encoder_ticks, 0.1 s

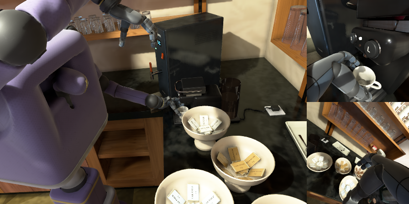R joints 119 1 -81 89 -98 99 -94, 408 71 1518, 0 0 -100, 100 0 0, 83, tips 17 -11 104, 26 92 107, 7 92 107. L joints 0 25 -9 77 -30 -49 136, 457 480 976, 68 0 -73, 0 -100 0, 73, tips 17 4 106, 26 -84 107, 7 -84 107. Torso joints 628. Camera 626 -542 1728, -25 80 -55, 97 23 -11
3403,2058,1126,3056,929,3170,984,83,17,-11,104,26,92,107,7,92,107,2053,2329,1947,2924,1701,1487,3599,73,17,4,106,26,-84,107,7,-84,107,628

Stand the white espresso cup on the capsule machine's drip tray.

3404,2058,1126,3057,929,3170,984,83,17,-11,104,26,92,107,7,92,107,1969,2345,1973,3042,1718,1448,3584,73,17,4,106,26,-84,107,7,-85,106,628
